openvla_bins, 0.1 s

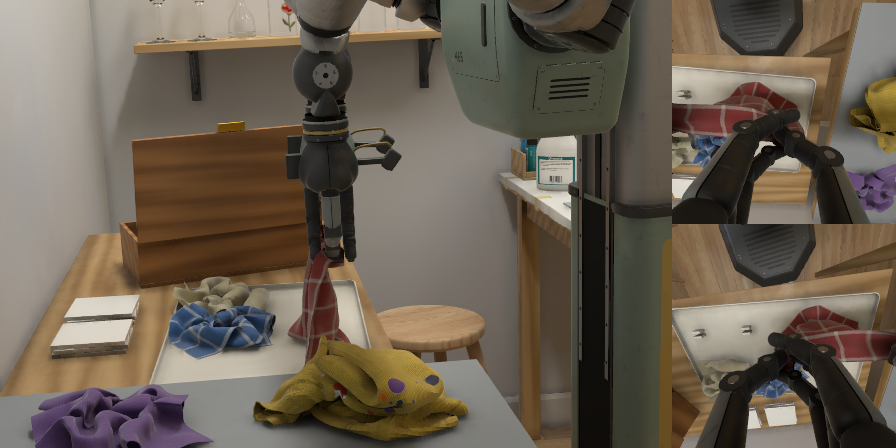R -8 0 1557, 4 98 19, 5 19 -98, 0, tips 0 -4 143, 23 -8 143, 0 12 149, -23 -8 143. L -4 35 1405, 6 97 24, 5 23 -97, 0, tips 0 -2 142, 23 8 143, 0 -18 147, -23 2 143. Base. Camera 511, -5 -98 -22

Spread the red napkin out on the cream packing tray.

123 132 128 128 128 128 0 128 128 128 128 128 128 128 128 128 128 128 128 124 132 128 128 128 128 0 128 128 128 128 128 128 128 128 128 128 128 128 128 128 128
